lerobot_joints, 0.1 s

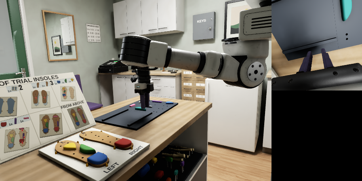R joints -50 103 93 114 79 83 -65, 683 -57 78, -1 1 -100, 4 -100 -1, 28. Torso joints 604. Base. Camera 137 709 327, 61 -77 -18, -79 -61 -5
{"j1.pos": -49.7, "j2.pos": 103.0, "j3.pos": 92.9, "j4.pos": 114.1, "j5.pos": 78.9, "j6.pos": 82.9, "j7.pos": -65.3, "grip.pos": 26, "t1.pos": 604.0, "forward.pos": 0.0, "left.pos": 0.0, "turn_left.pos": 0.0}

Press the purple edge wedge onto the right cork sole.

{"j1.pos": -41.2, "j2.pos": 102.8, "j3.pos": 93.8, "j4.pos": 108.4, "j5.pos": 78.8, "j6.pos": 82.9, "j7.pos": -68.3, "grip.pos": 26, "t1.pos": 604.0, "forward.pos": -0.1, "left.pos": 0.0, "turn_left.pos": 0.0}
